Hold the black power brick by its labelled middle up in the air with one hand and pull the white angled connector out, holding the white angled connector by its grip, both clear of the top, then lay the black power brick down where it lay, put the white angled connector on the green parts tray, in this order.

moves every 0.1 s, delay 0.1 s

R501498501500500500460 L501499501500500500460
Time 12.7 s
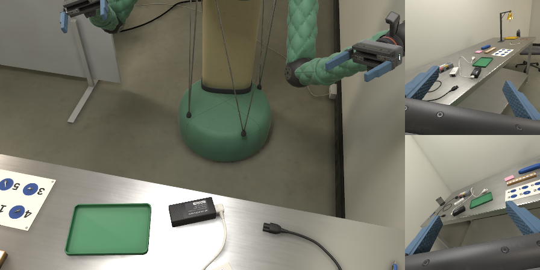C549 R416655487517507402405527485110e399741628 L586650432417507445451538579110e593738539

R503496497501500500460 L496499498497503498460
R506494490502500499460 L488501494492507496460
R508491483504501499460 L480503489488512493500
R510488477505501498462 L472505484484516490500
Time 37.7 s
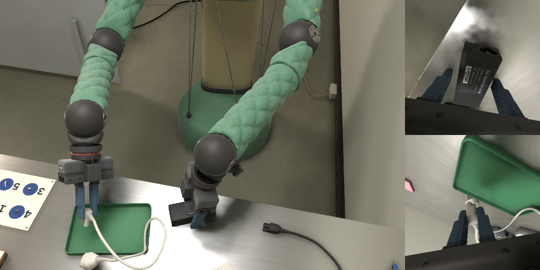C549 R436695357500572431577544546017e421692516 L493711370476597493524498403068e569663486

R501473500498500501500 L506479504
R501460500497500501500 L508470504e495481496
R501453499497500501500 L508465504e496478495
R500448497497500501500 L509461503
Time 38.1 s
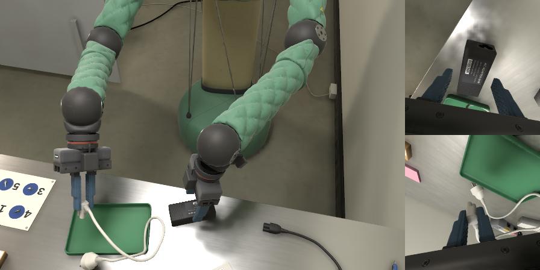C549 R436682357500570429577546545017e420689515 L496702371476597492524498403068e573661485

R500446495496500501500 L508461504500500500500
R500445493496500501500 L507463503
R499447492496500501500 L506468503
R498447488495500501500 L505473503
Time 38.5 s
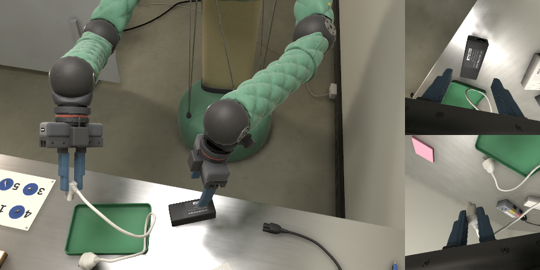C549 R435659354499566425576549542017e420679509 L498686371476597492524498403068e578656483

R498449484495500501500 L504479503
R497453480496500501500 L502487503
R496457475496500501500
R496468473496500501500e516452481 L501498502
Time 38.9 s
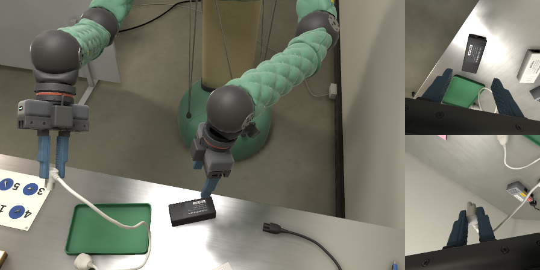C549 R434639345499562421575553540017e422664503 L499680372476597492524498403068e579653482

R496478474497501501500e516453484
R494486478497501500500e519461486
R496492482497500500500e518466488
R498496491
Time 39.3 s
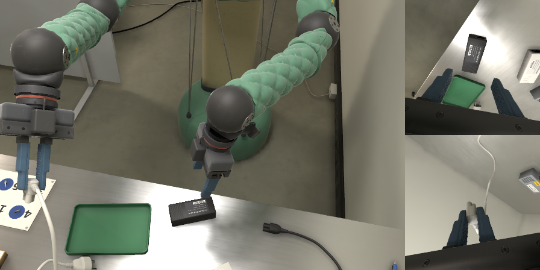C549 R432631333498558419575554537017e427647497 L499680372476597492524498403068e579653482

R500497499
hold
hold
hold
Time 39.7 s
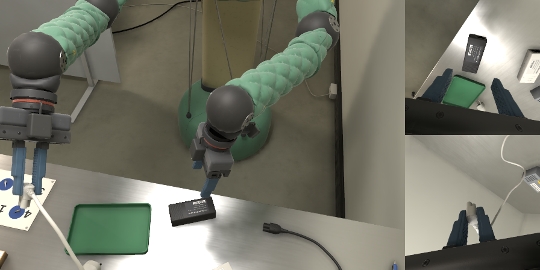C549 R431631332498557418575555537017e427644496 L499680372476597492524498403068e579653482

hold
hold
hold
hold
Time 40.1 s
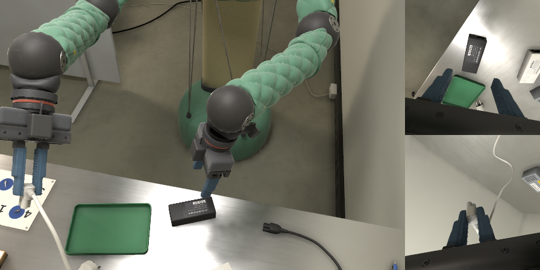C549 R431631332498558418575555537017e427644496 L500680372476597492524498403068e580653482

hold
hold
hold
hold
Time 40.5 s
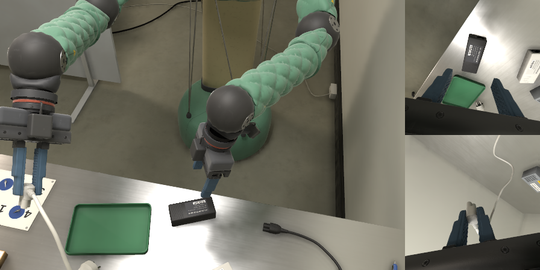C549 R431631332498558418575555537017e427644496 L500680372476597492524498403068e580653482

hold
R501509500
R501522499501499500500
R501535499502498500500
R502542501502497499500
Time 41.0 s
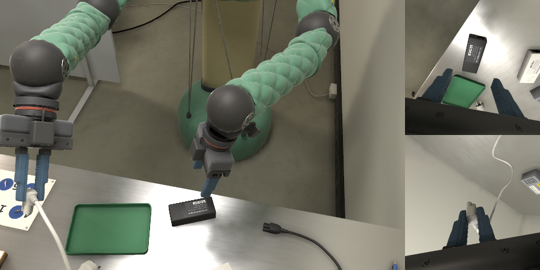C549 R431636331498558419575555538017e428646496 L499680372476597492524498403068e579653482

R503548504503497499500
R505549508504496499500
R507549512504496500500
R508547516504496500500
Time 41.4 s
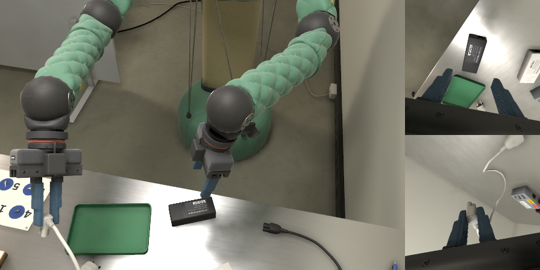C549 R432658332503562422573552544017e427656499 L499680372476597492524498403068e579653482

R510544520505496500500
R510539523504496499500
R511535524504496499500
R510532524504497499500
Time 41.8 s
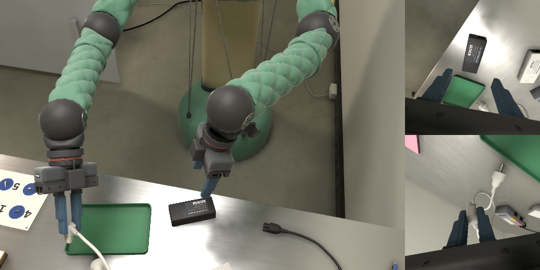C549 R436678340507567426571549551017e423670505 L499680372476597492524498403068e579653482

R510529524504497500500
R509526523503497500500
R509522519502498499500
R507522518502498499500
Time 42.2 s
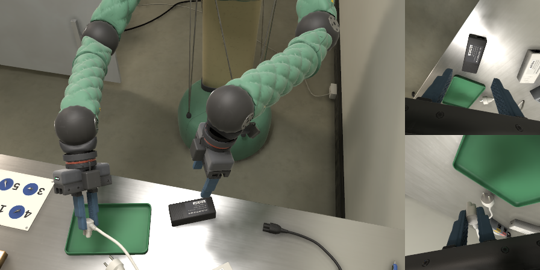C549 R440692350511571430568546557017e418682512 L499680372476597492524498403068e579653482

R506519515
R504517512501499500500
R504515509
R503512507
